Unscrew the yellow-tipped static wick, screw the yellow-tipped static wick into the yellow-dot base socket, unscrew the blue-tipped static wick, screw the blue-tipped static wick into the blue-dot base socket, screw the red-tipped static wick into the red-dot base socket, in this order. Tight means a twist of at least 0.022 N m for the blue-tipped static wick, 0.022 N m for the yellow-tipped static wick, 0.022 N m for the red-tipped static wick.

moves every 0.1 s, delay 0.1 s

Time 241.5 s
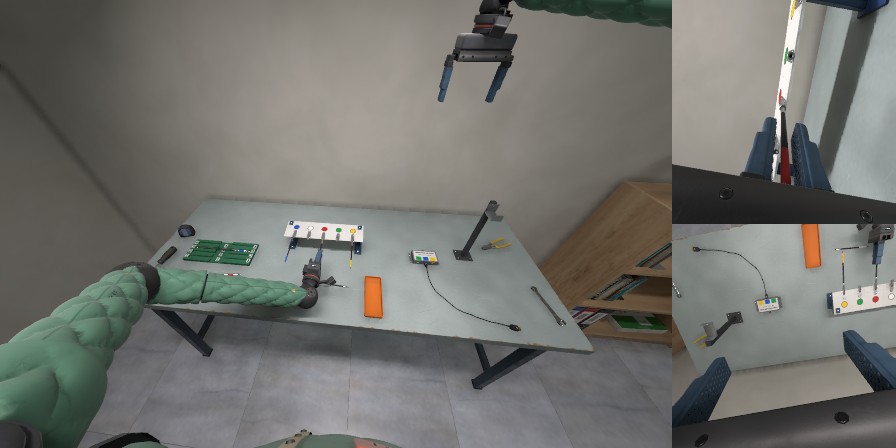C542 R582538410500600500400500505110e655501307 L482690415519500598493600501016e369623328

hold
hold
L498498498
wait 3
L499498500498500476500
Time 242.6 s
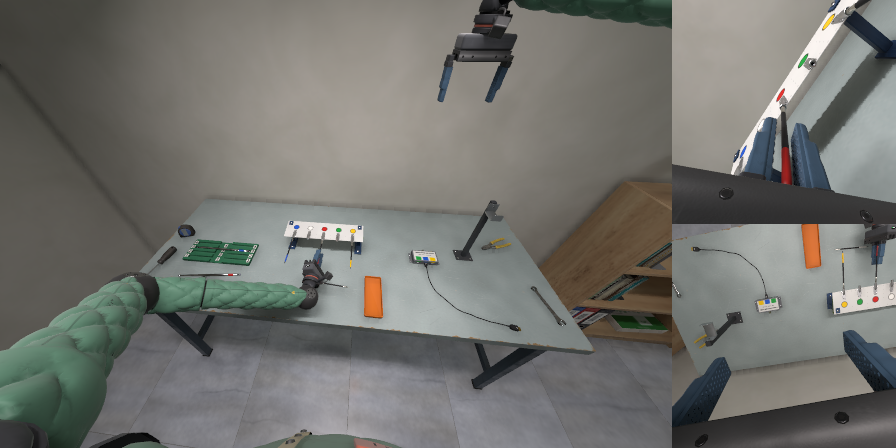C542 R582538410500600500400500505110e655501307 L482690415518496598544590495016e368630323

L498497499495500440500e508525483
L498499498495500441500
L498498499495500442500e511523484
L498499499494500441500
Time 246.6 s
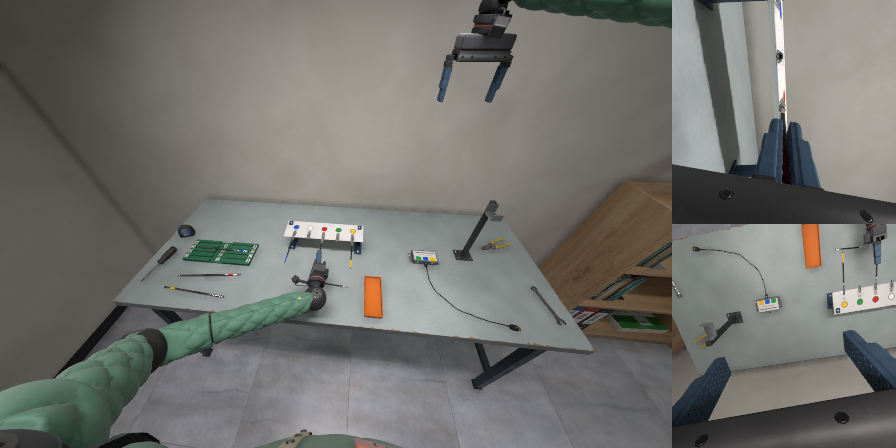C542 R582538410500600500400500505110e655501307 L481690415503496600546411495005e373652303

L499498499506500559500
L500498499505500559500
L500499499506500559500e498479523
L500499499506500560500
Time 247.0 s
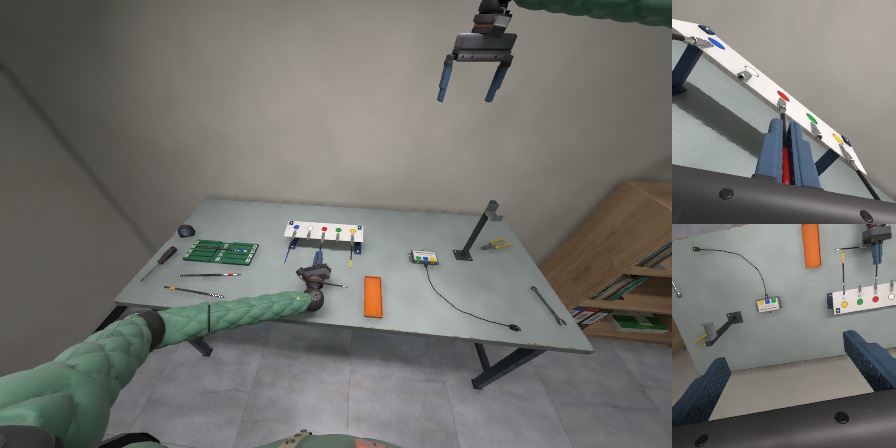C542 R582538410500600500400500505110e655501307 L481690415509491599597477489005e371643311

L500499499505500559500e499477523
L500500499506500560500
L499500499506499559500e500477523
L499500499506499559500
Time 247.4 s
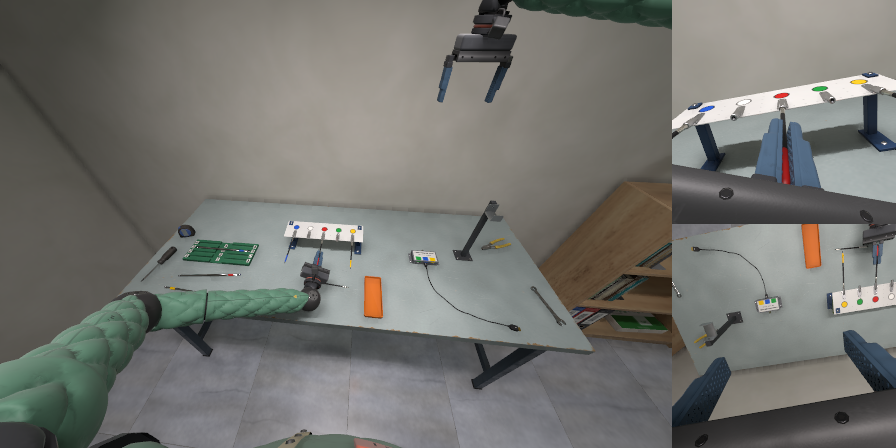C542 R582539410500600500400500505110e655502307 L482690415516492598581558491005e369634319

L499500499506500558500e503476523
L499500499506500558500
L499500499506500556511e507476524
L498500499504500536500
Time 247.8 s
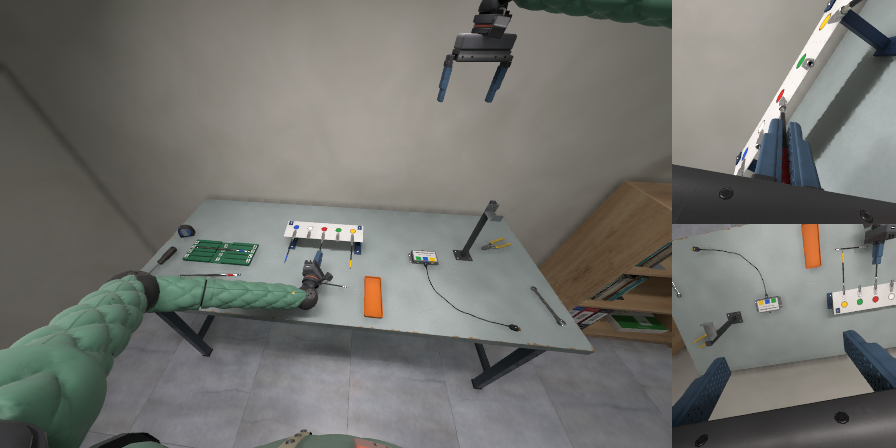C542 R581539410500600500400500505110e655501307 L482691415520499598511599499005e369624328

hold
L500498499500500502500
hold
hold
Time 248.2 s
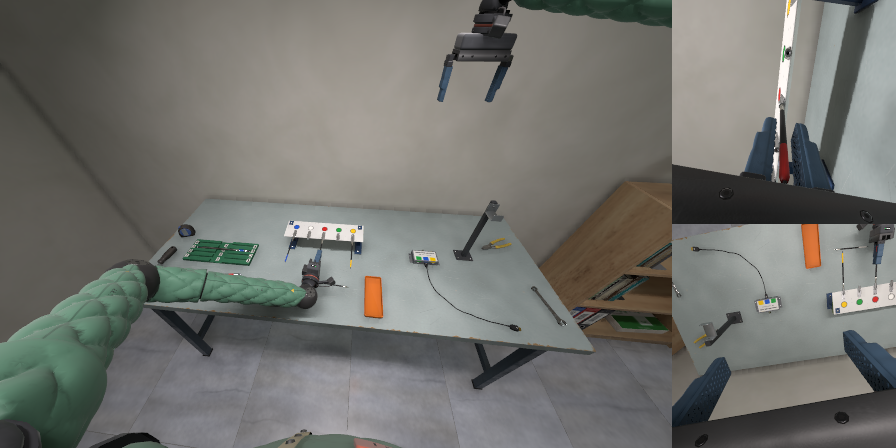C542 R582538409500600500400500505110e656501307 L482690415519501598489599501016e369622329

L500499499
hold
hold
L499498499498500476500
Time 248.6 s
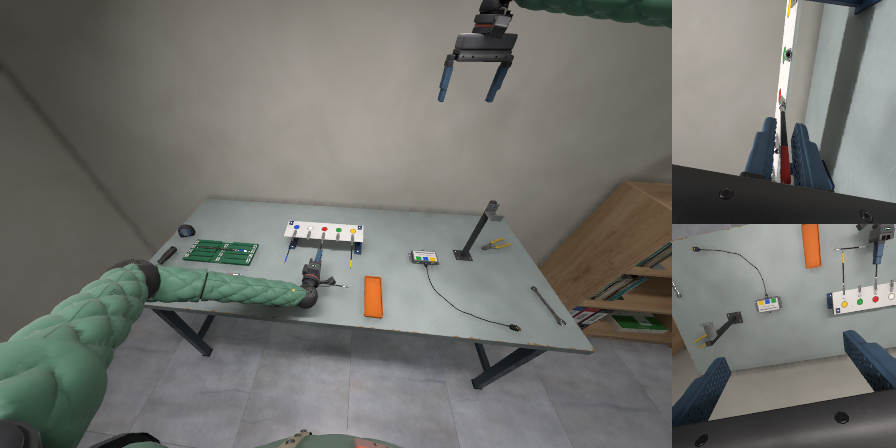C542 R582538410500600500400500505110e655501307 L482691415519501598489599501016e369622329

L499497499495500452500e502522484
L498498498494500441500
L498497499495500441500e505526482
L498499498494500441500
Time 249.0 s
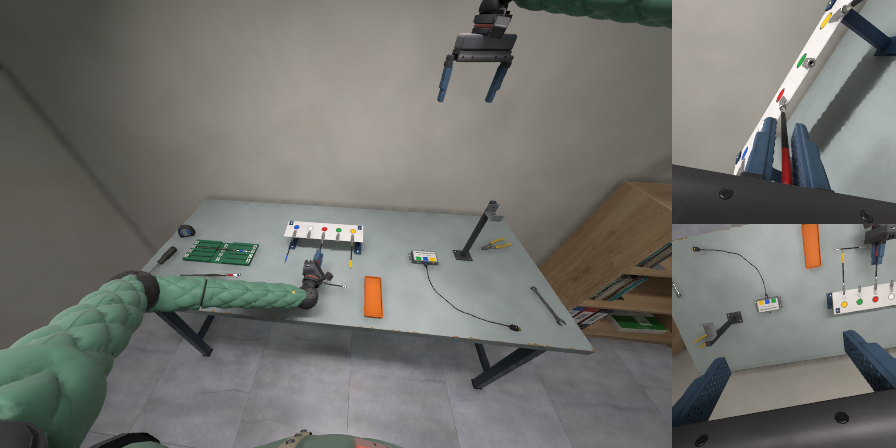C542 R582539410500600500400500505110e656501307 L482690415519497598541591495016e369629323

L498498499494500440500e508526482
L498499499494500440500
L498499499495500441500e511524484
L498499499495500441500
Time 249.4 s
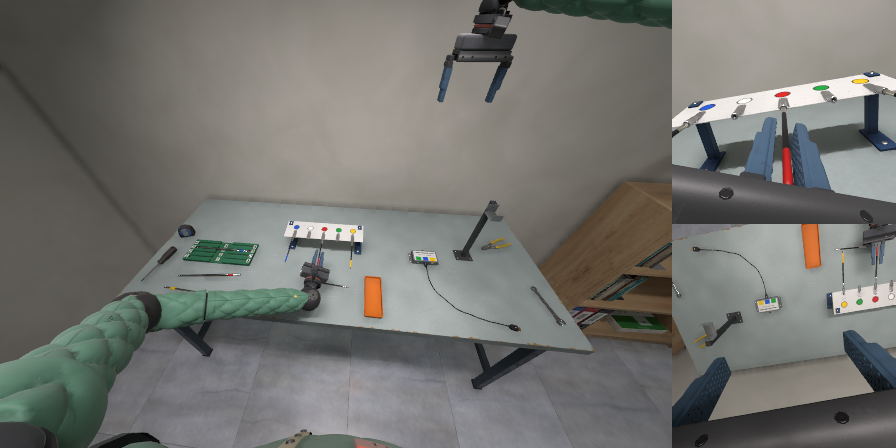C542 R582539410500600500400500505110e655501307 L482690415513492599595528489016e370639315

L498498499494500441500e511522484
L498499498494500440500
L498499498494500440500e511520483
L498500498494500441500
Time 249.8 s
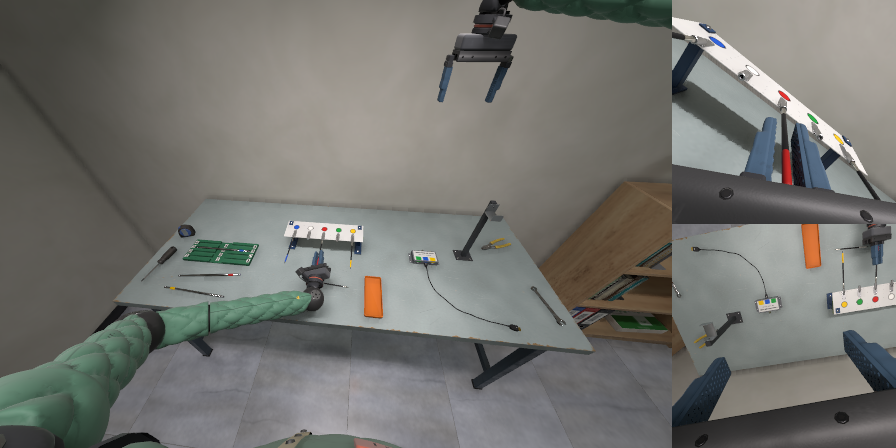C542 R582539410500600500400500505110e655501307 L481690416507493600584447490016e372648307

L498499499494500442500e510518484
L499501499494500441500
L499500500494499440500e510518482
L499500499494500441500
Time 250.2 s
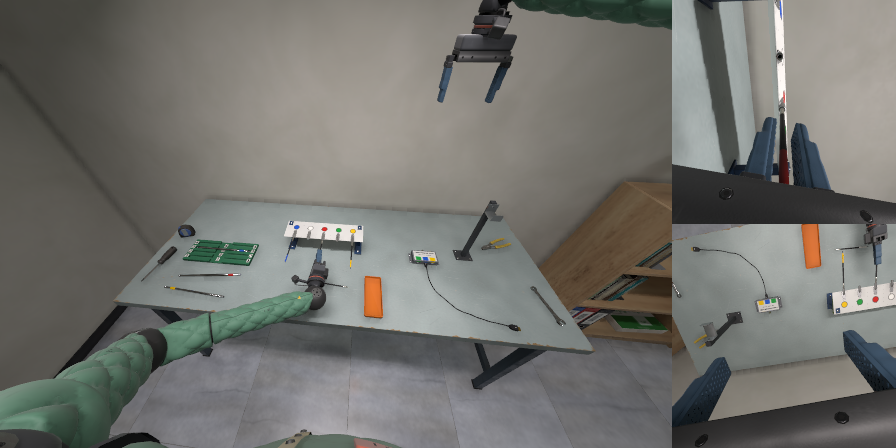C542 R582539410500600500400500505110e655501307 L481690416503498600515401498016e375656298

L500499499494500440500e509516481
L500501498494500440500
L500499498494500440500e511517479
L500500498494500440500
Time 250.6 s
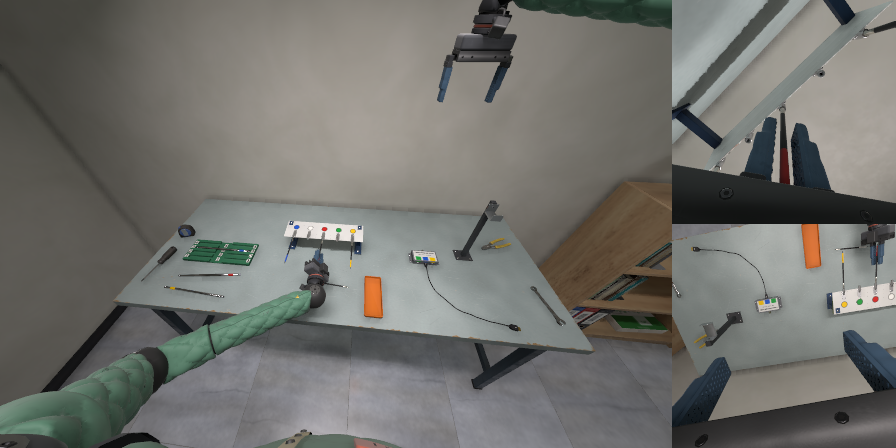C542 R582538410500600500400500505110e655501308 L481691416505506600428431508016e378665286

L500498499494500441500e514517477
L500499499494500440500
L500498499494500440500e520519473
L501499498494500441500
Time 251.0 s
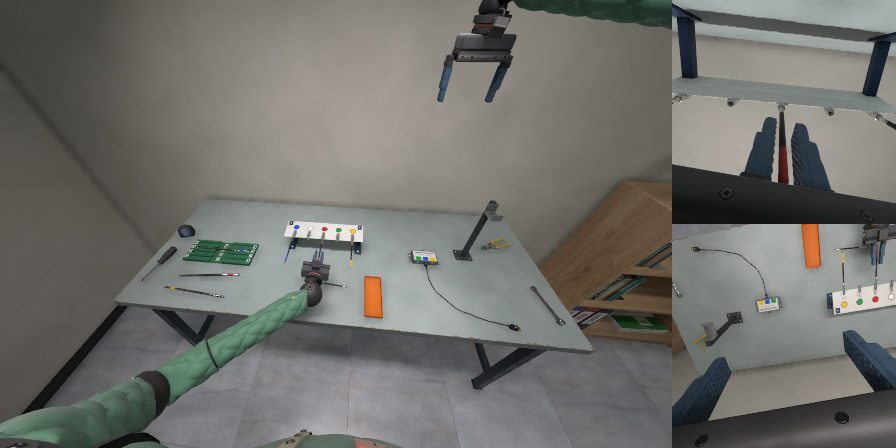C542 R582538410500600500400500505110e655502308 L482691416512509599401510511016e384672274

L500498499495500446484e528520473
L499499498497500465500
hold
hold
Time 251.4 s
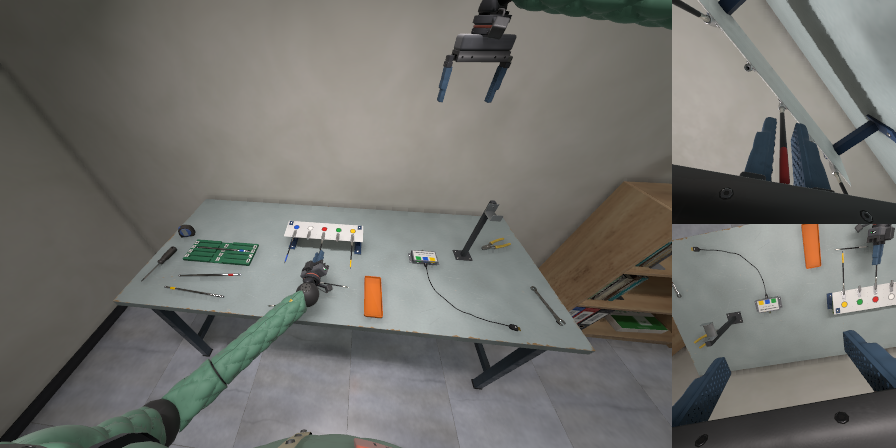C542 R582538410500600500400500505110e655501308 L482691416517507598424565508011e390678265

hold
L499499500500500500500
L498499500501500504500
L498499500503500524500e490490521
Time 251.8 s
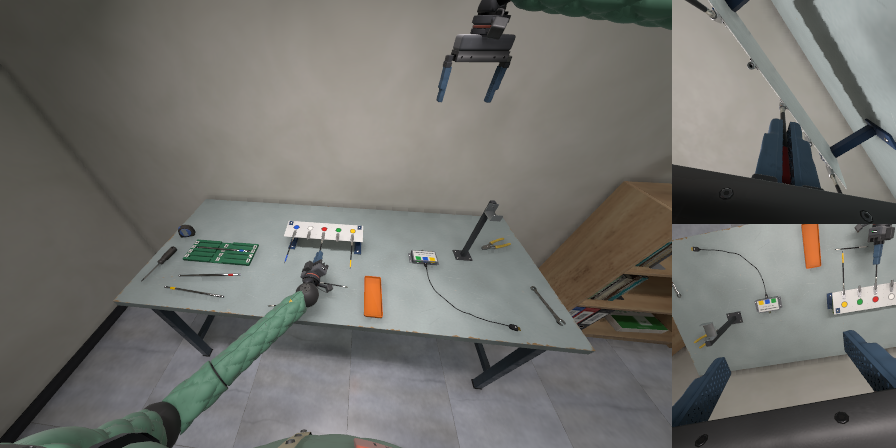C542 R581538410500600500400500505110e655501308 L482691416517506598426567508005e391678265

L498499500505499546500e479481534
L497499500506500558500
L497499500506500560500e482479538
L497499500506500559500
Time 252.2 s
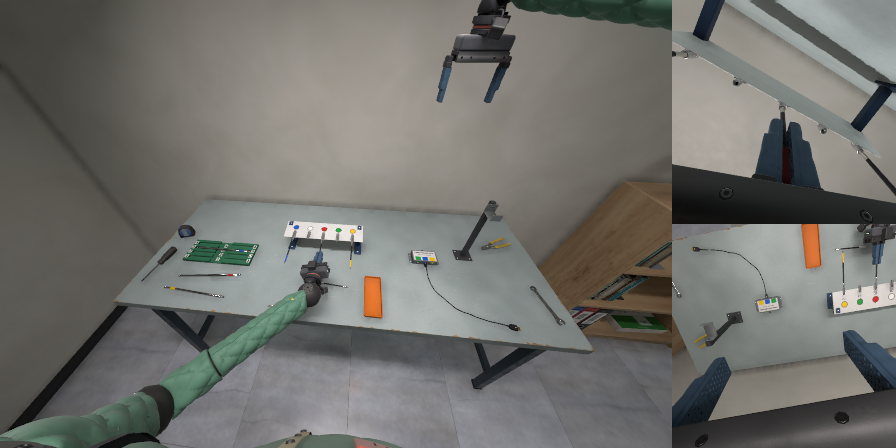C542 R581539410500600500400500505110e655502308 L482691415512509599401510511005e382670277

L497499500506500561500e489480536
L497499500506500560500
L497498500506500560500e494481533
L497498500506500560500
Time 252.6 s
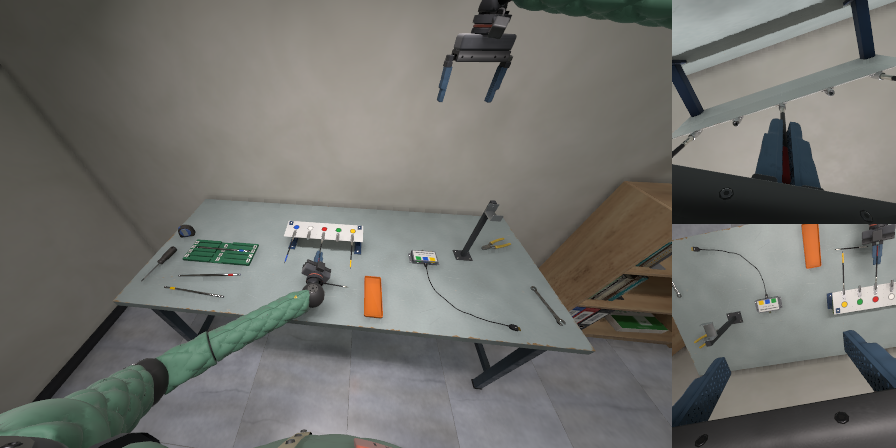C542 R582538410500600500400500505110e655501308 L481691416505506600427432508005e377663289

L497498500506500561500e497482530
L498498500506500560500
L498498500506500560500e498482527
L498497500506500560500
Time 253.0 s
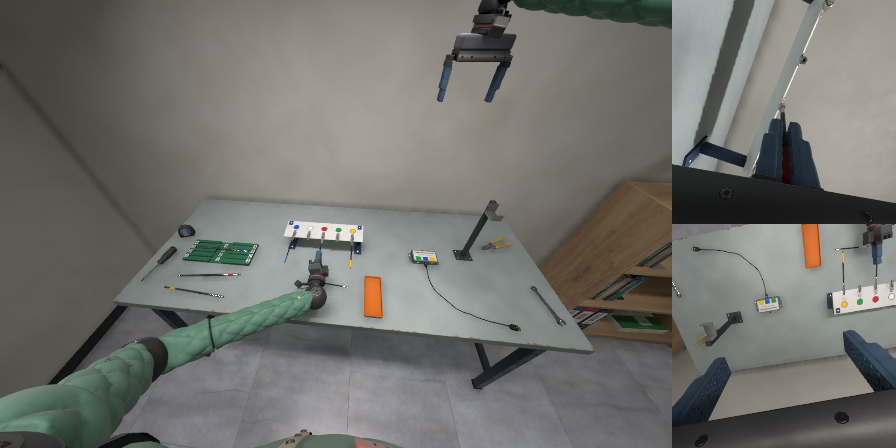C542 R581538410500600500400500505110e655501307 L481690415502499600504400499005e375655299

L498497500506500559500e498481525
L499498500506500560500
L499498500506500560500e498479525
L499498500506500560500
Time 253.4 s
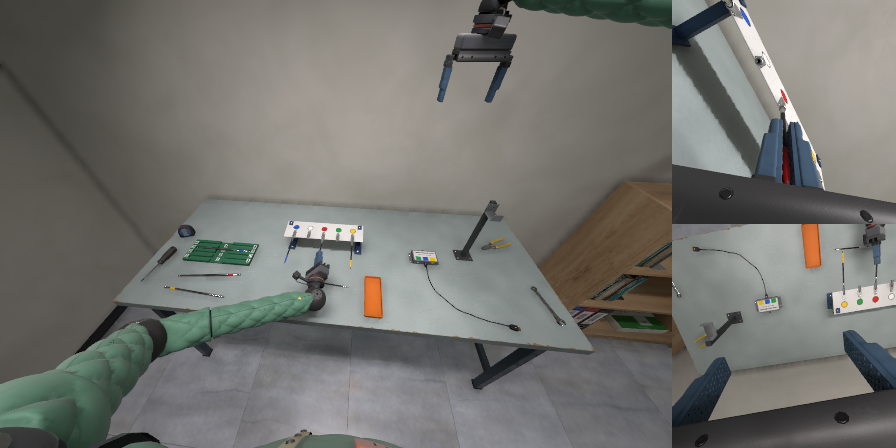C542 R582539410500600500400500505110e655501307 L481690415505493600577437491005e372648307

L499498500506500560500e497478524
L500498500506500560500
L500499500506500559500e498478523
L500499500506500560500
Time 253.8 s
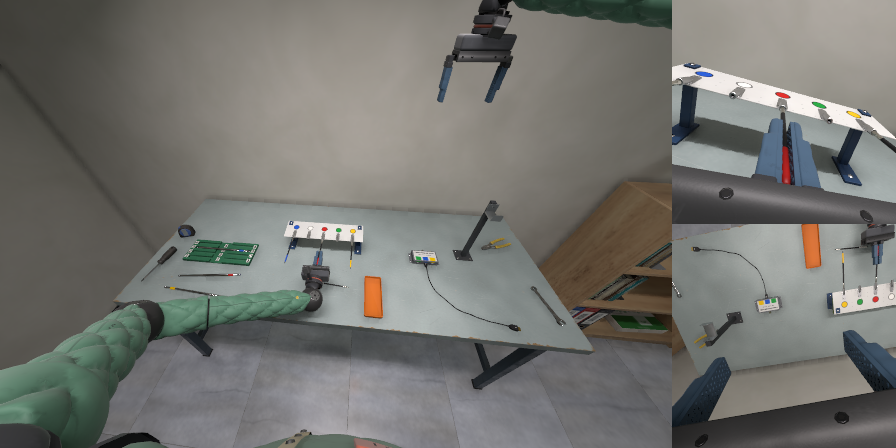C542 R582539410500600500400500505110e655501307 L482690415512491599598516489005e370639315

L499499500506500560500e500475524
L499500500506500559500
L499500500506500560500e503475524
L499500500506500559500
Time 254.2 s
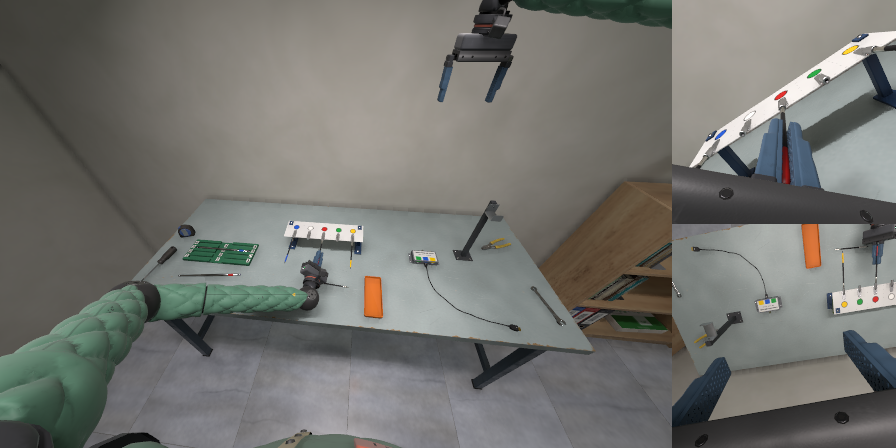C542 R582539410500600500400500505110e655501307 L482690415519495598552585494005e369629324

L499500500506500556511e507475525
L499500500504500536500
L499499500502500514500
hold
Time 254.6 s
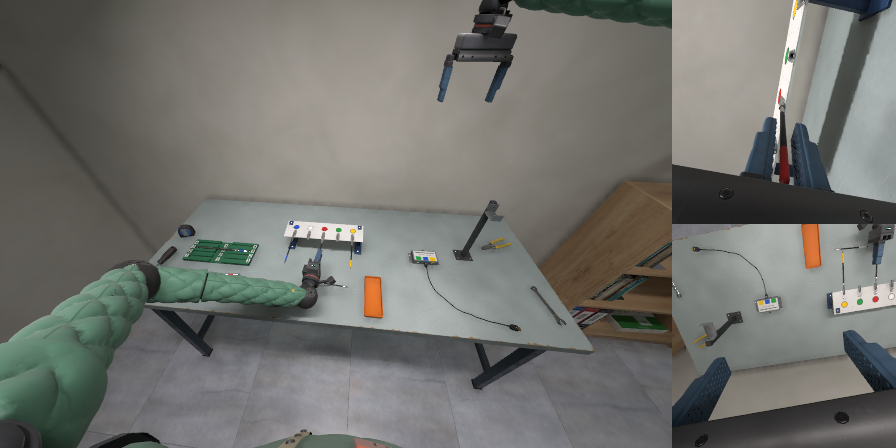C542 R582538410500600500400500505110e655501307 L482690416520500598493600501016e369622329

L500497498500500500500
hold
L499498499
hold
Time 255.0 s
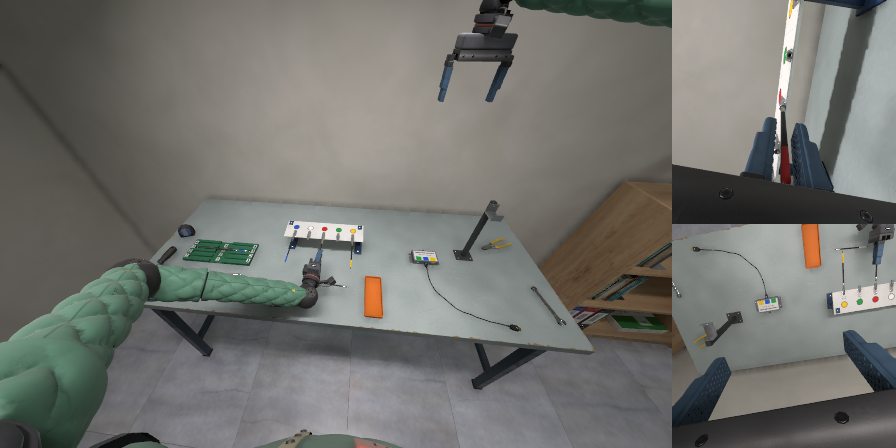C542 R582538410500600500400500505110e656501307 L482690415519501598490600501016e370622330

hold
L500498499498500476500
L500498499495500453500e502522484
L498499498494500442500
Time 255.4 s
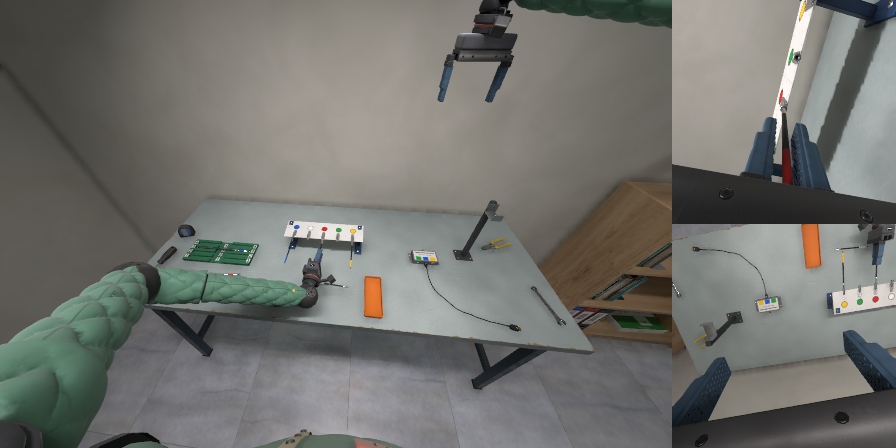C542 R582539410500600500400500505110e655501307 L482690415519498598521598498016e369626326

L498497499494500439500e505527481
L498499498494500440500
L498498499494500440500e508525483
L498499499494500440500
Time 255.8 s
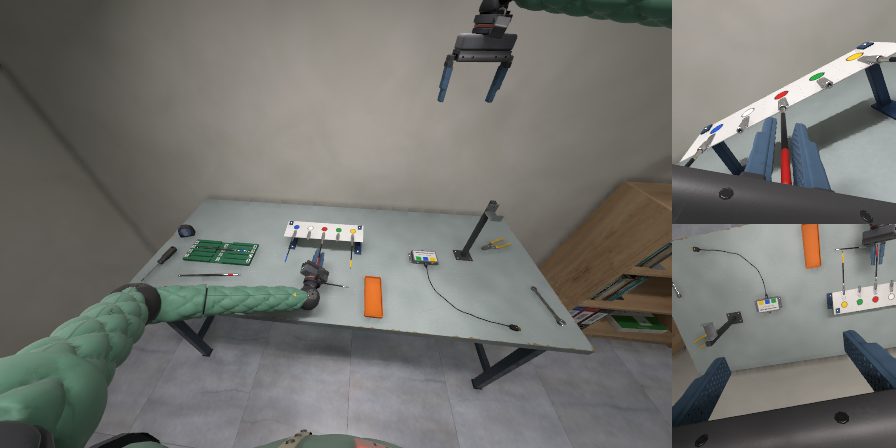C542 R582538410500600500400500505110e656501307 L482690416516493599582557491016e369634320

L498498499495500441500e510524483
L498499498495500441500
L497498499494499440500e510522483
L497499499494500440500
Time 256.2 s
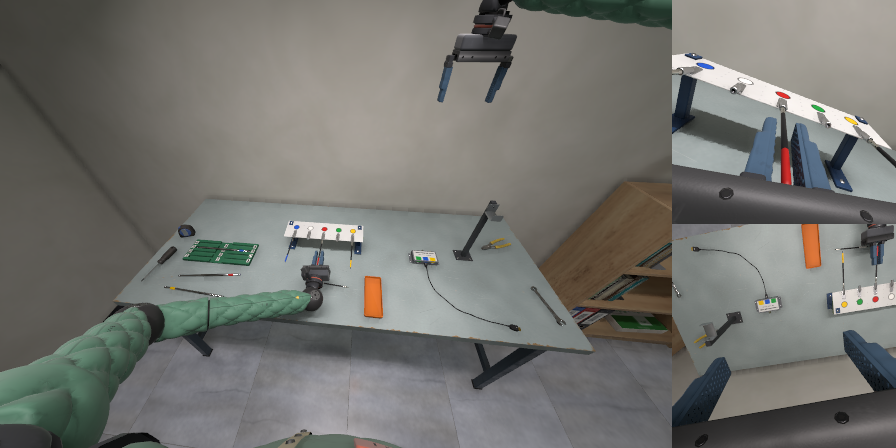C542 R582539410500600500400500505110e655501307 L481690416508492599593465490016e372646309

L498499499494500440500e510520484
L499501498494500441500
L499499499494500441500e510519483
L498500499494500442500
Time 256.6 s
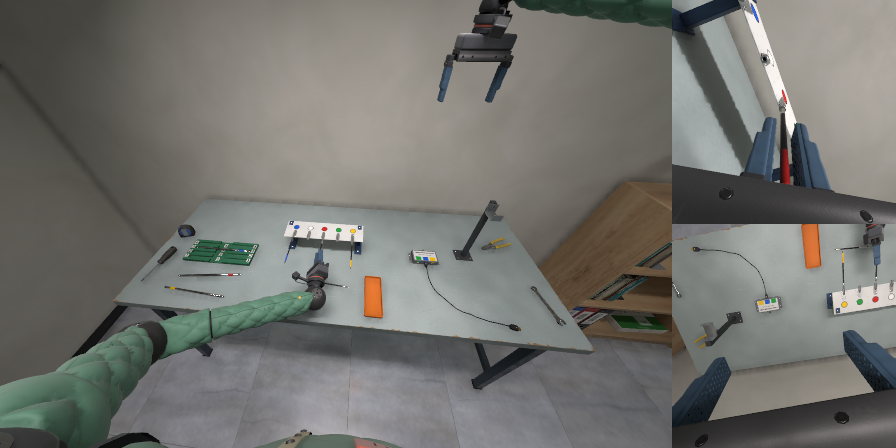C542 R582538410500600500400500505110e655501307 L481690416503497600535406496016e374654301

L498500499494499440500e509517482
L499501498494499440500
L500499499494500440500e510517480
L500500498494500441500
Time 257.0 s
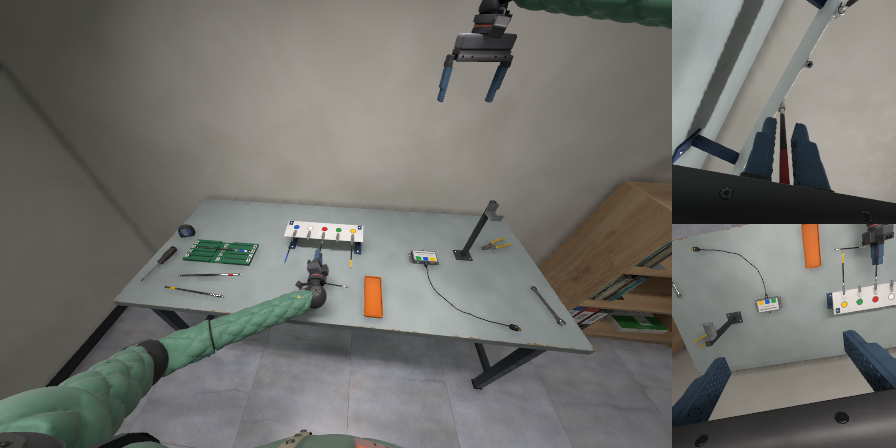C542 R582538410500600500400500505110e655501308 L481691416503504600453412505016e377661292

L500499498494500440500e511516478
L500500498494500440500
L500499499495500441500e514516478
L501500499494500441500
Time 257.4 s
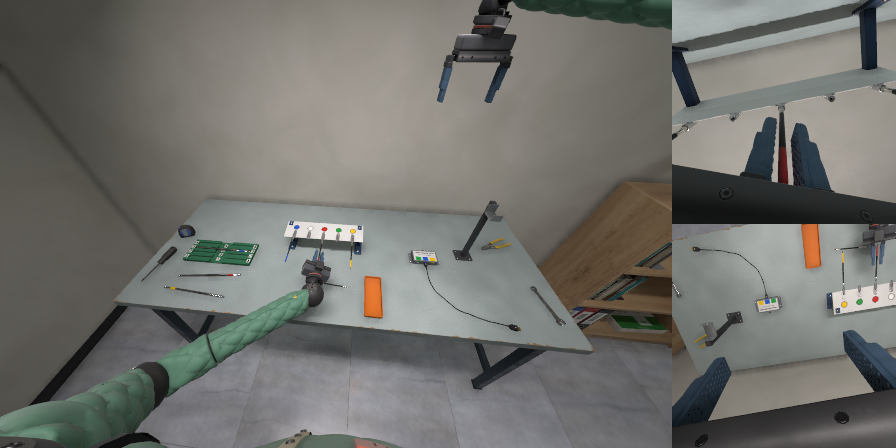C542 R582539410500600500400500505110e655502308 L481692416509509599403479511016e380668280

L500498499494500442500e520519475
L501498498494500440500
L500498498495500445484e528521472
L500499498497500463500
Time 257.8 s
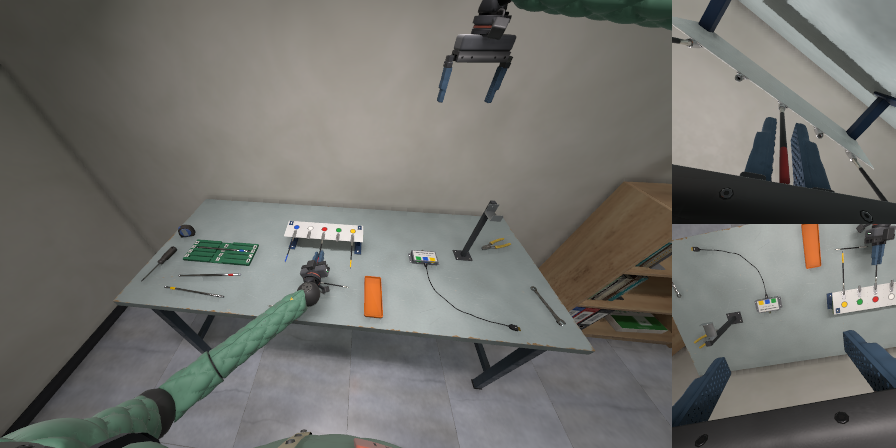C542 R582539410500600500400500505110e655502308 L482691416516507598419558509016e389677267

hold
L498498500500500498500
L498498500501500504500
L498499500503500523500
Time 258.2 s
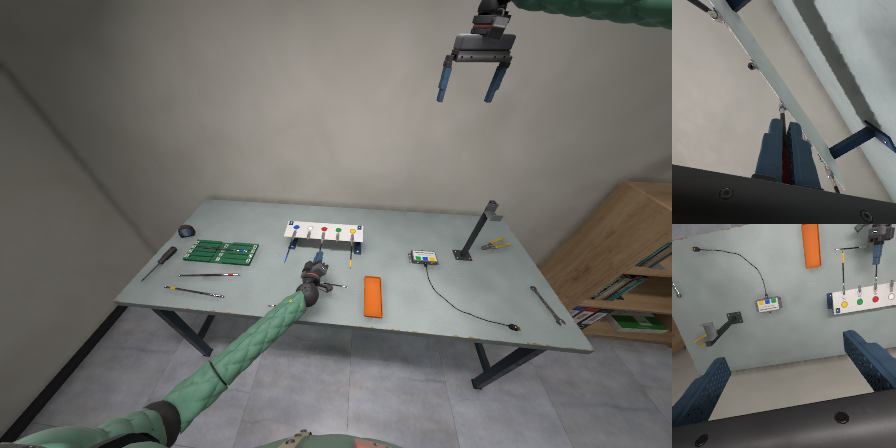C542 R581539410500600500400500505110e655501308 L482691416517507598426566508005e390678265

L498499500505499545500e481482533
L497499500506500557500
L497499500507500561500e481477540
L497498500507500560500
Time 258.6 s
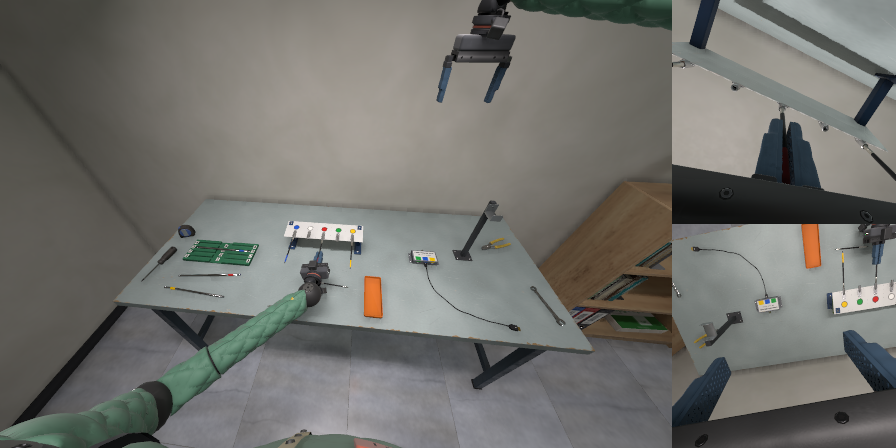C542 R581539410500600500400500505110e655502308 L482692415511509599401501511005e382670277

L497498500506500560500e490480536
L498498500506500560500
L498498500506501560500e495482532
L498498500506500559500
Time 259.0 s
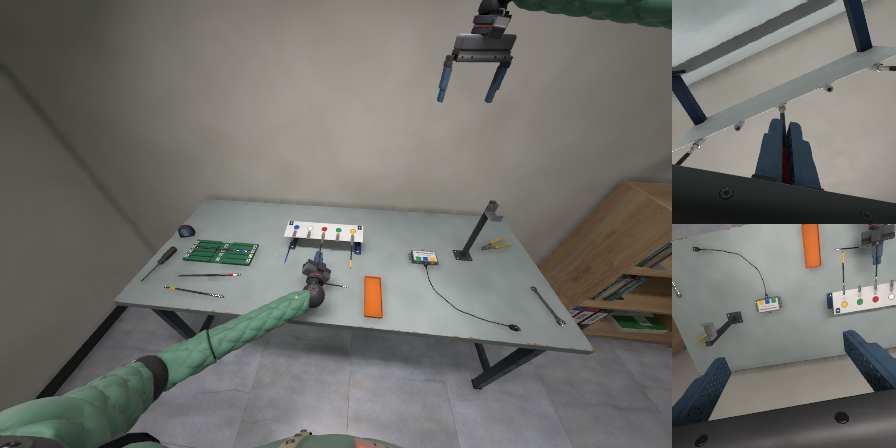C542 R582539410500600500400500505110e655501308 L481691416504506600434425507005e377662289

L498497500506500560500e497482530
L498497500506501560500
L499498500506501560500e498481528
L499498500506500559500
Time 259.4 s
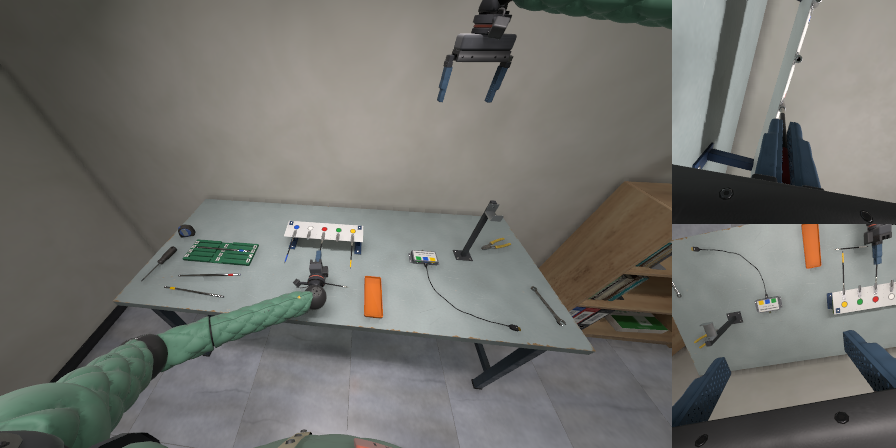C542 R582539410500600500400500505110e655501307 L481690415502499600513401498005e375655299

L499498500506500559500e498481526
L500498500506500560500
L500498500506500560500
L500498500505500559500e498479524
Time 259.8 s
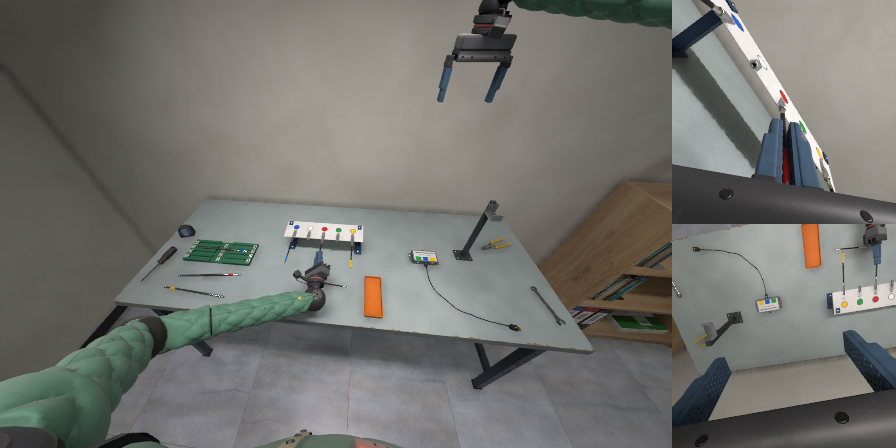C542 R582538410500600500400500505110e655501307 L481690416506492599583445490005e373648307

L500499500505500559500
L500499500506500559500
L500500500505500558500e499478523
L500500500505500560500
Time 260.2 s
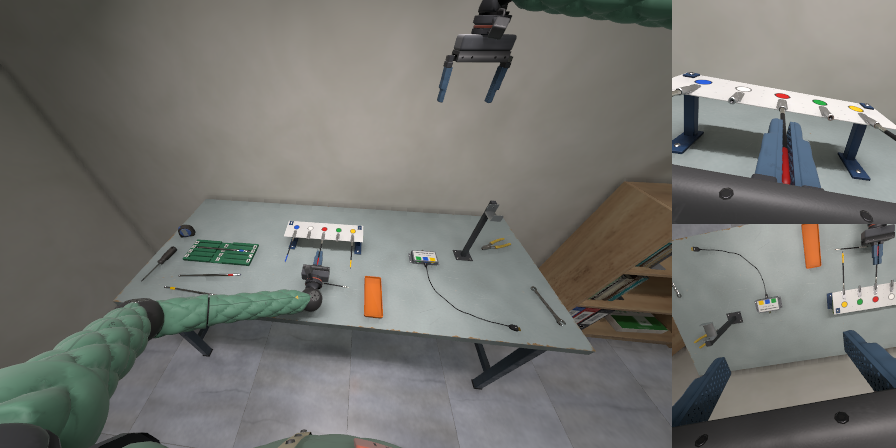C542 R582539410500600500400500505110e655502307 L482690415512491599598516489005e371641313

L500500500506500559500e500476524
L499500500506500559500
L499500500506500559500e503475524
L499500500506500559500
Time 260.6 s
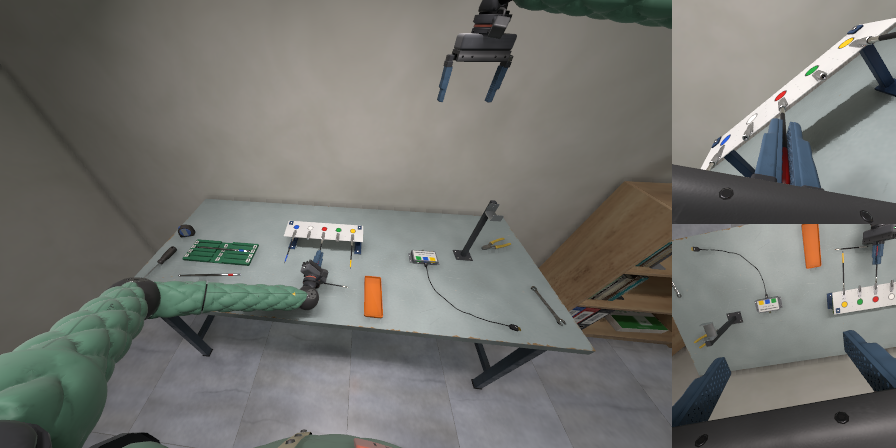C542 R582538410500600500400500505110e655501307 L482690415519496598544590495005e369628324

L499500500506500556511e508475524
L499500500504500535500
L499499500502500514500
hold
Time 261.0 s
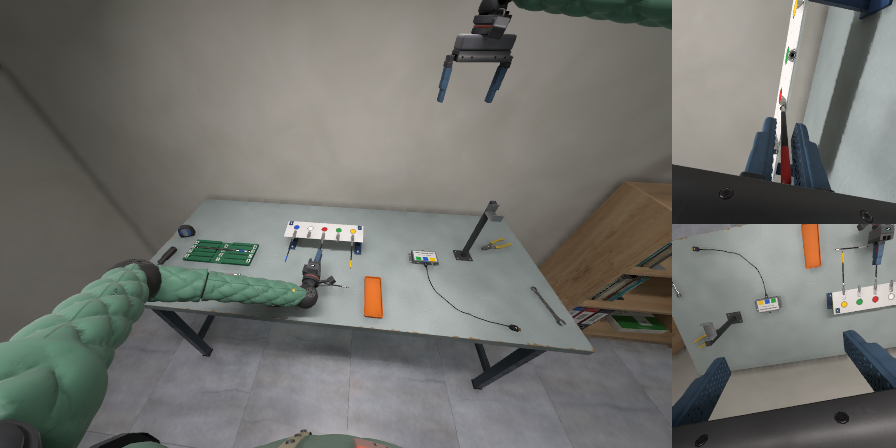C542 R582539410500600500400500505110e655501307 L482691415519500598493600501016e370622330

hold
R499498498 L500498499
hold
hold
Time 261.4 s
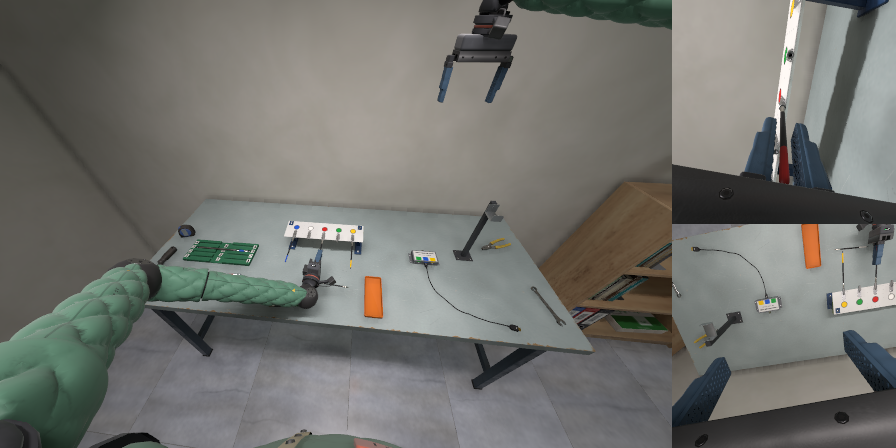C542 R582539410500600500400500505110e656502307 L482691416519500598492600501016e370622330

hold
L499498499497500477500
R498498498 L499497499495500453500e501522485
L498498498494500442500
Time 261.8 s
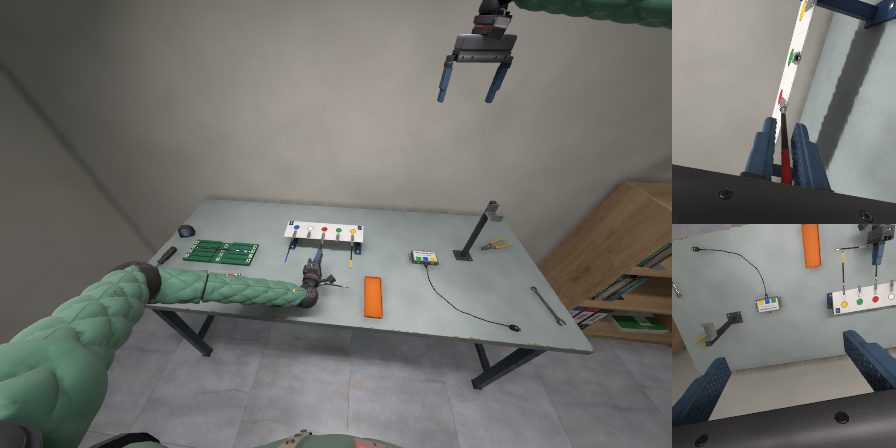C542 R582539410500600500400500505110e655502307 L482691416519498598523597497016e369626326

L498497499494500440500
L498498498494500441500e506526482
L498498498495500442500
L498498499495500442500e510524484
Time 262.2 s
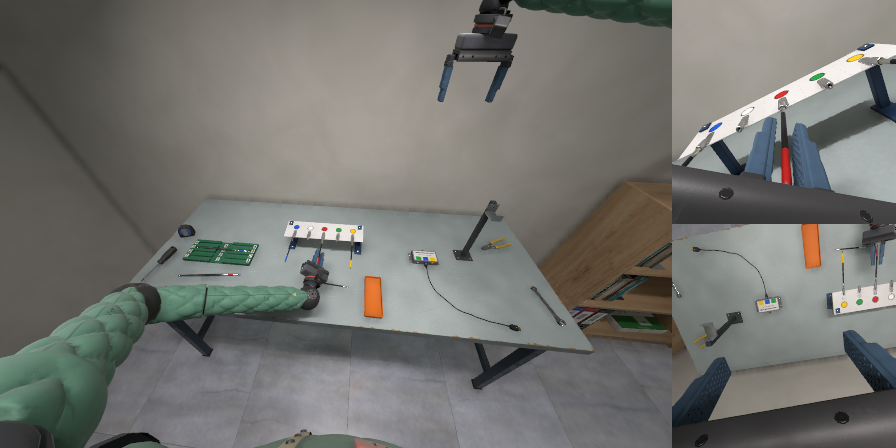C542 R582538410500600500400500505110e656501307 L482690416515492599588547490016e370636318

L497500499494500442500
L498499499494500441500e510523484
L498499499494499441500
L498498499494499440500e511521484
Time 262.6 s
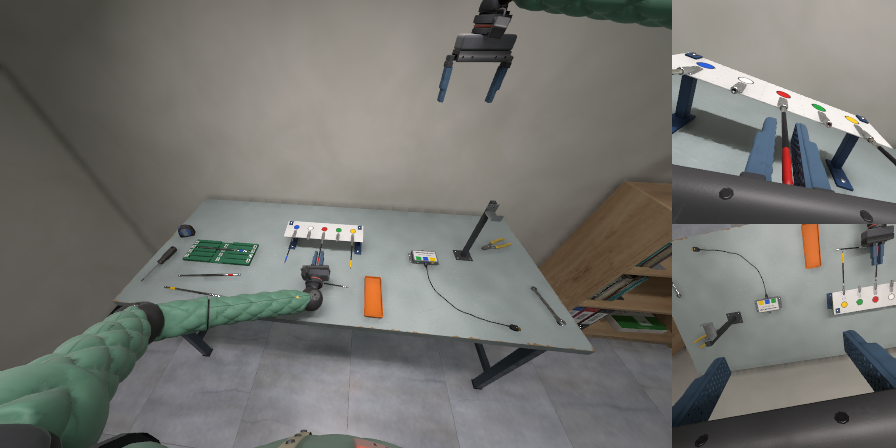C542 R582538410500600500400500505110e655501307 L482690416508492599593466490016e372645310

L498499498494500441500
L498500499495500440500
L498501499494500441500e510519482
L498500499494500442500
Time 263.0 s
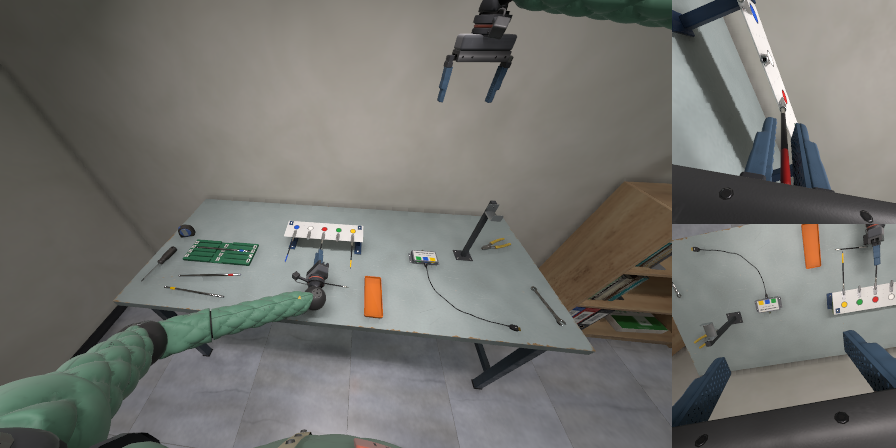C542 R582539410500600500400500505110e655502307 L481691416503497600535406496016e374654301

L498499499494500442500e509516483
L500501498494500441500
L500499499494499441500e510517482
L500500498494499441500
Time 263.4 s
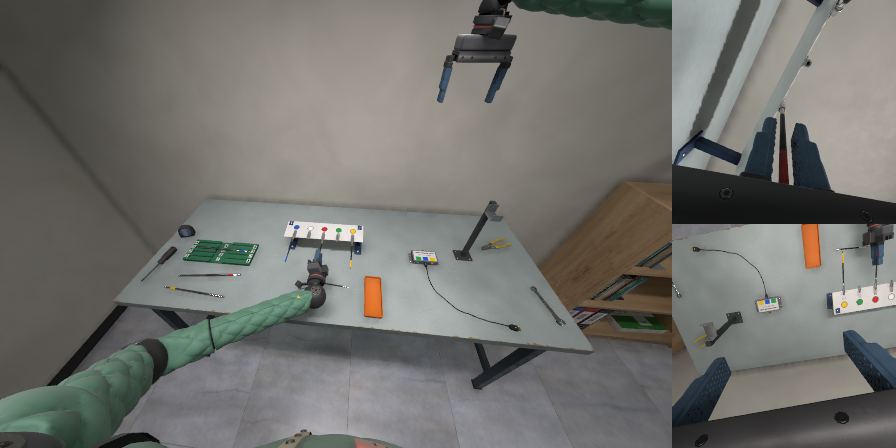C542 R582539410500600500400500505110e655502308 L481691416503504600454411505016e377661292

L500499499494500442500e510516480
L500500498494500441500
L500498499494500441500e513517477
L501499498494500441500
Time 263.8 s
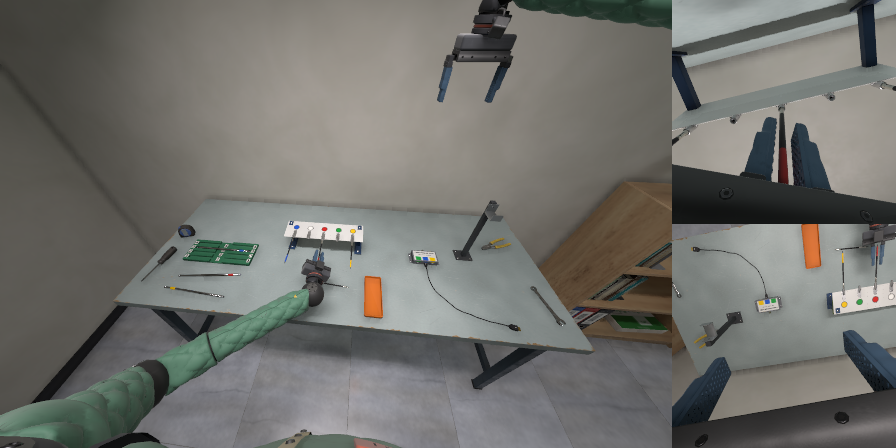C542 R582538410500600500400500505110e655502308 L481691416508509599407466510016e379666284

L500498499495500442500e519519475
L501499498495500441500
L499498499495500444484e527520473
L500499499496500464500
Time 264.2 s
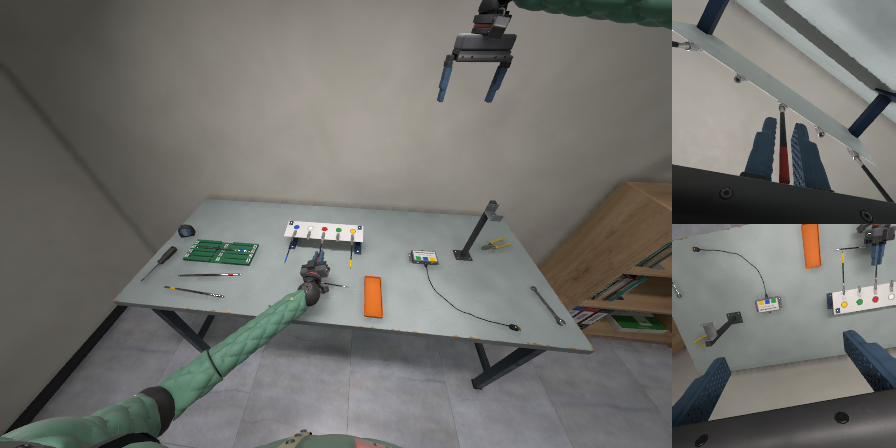C542 R582538410500600500400500505110e655502308 L482691416516507598416554509016e388676268

L499498499499500485500
hold
L498499499500500504500
L498499499502500524500
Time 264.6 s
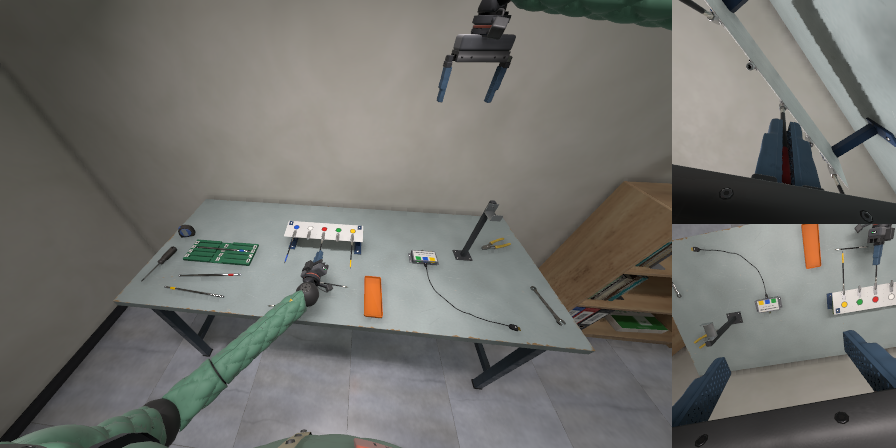C542 R581539410500600500400500505110e655502308 L482691416517507598423564509005e389677267

L498500499505500545500e482482532
L498500499506500557500
L497499500506500559500e483478539
L497499500506500560500
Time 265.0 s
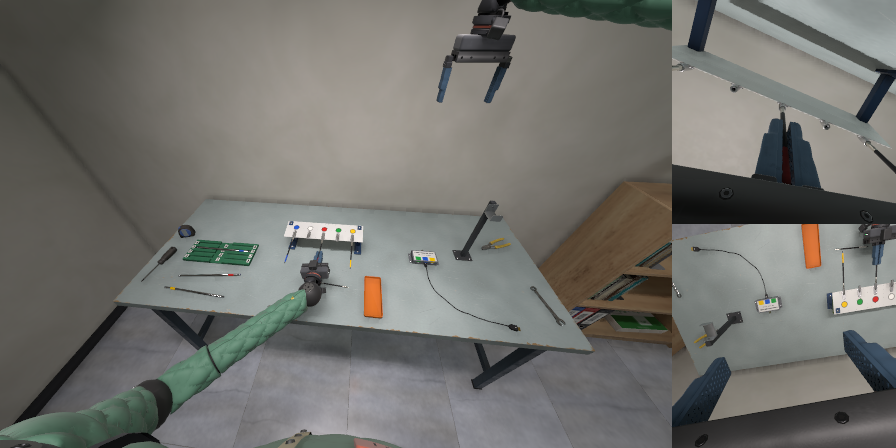C542 R581539410500600500400500505110e655502308 L482691416510509599401496511005e381669278

L497499500506501559500e490481535
L497499499507500561500
L497498499506500560500e495481532
L498498499506500560500
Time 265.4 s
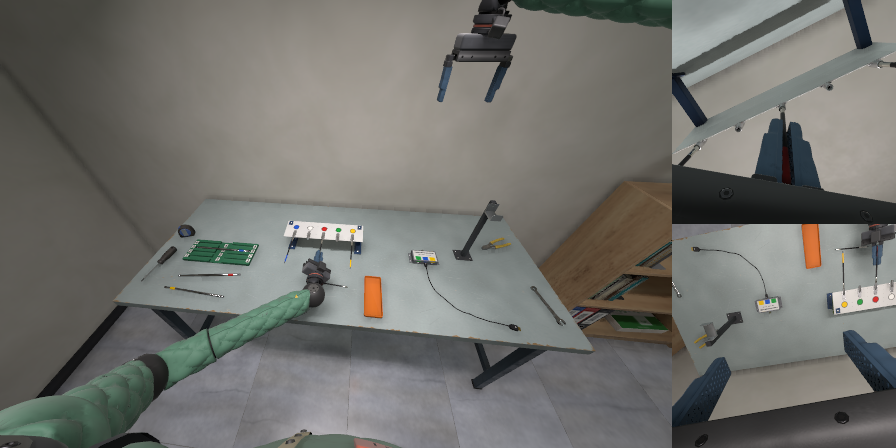C542 R581538410500600500400500505110e655501308 L481691416504506600437422507005e377662290

L498498499506501559500e497482529
L498498499506501561500
L498498499506500559500e498482527
L499498499506500559500
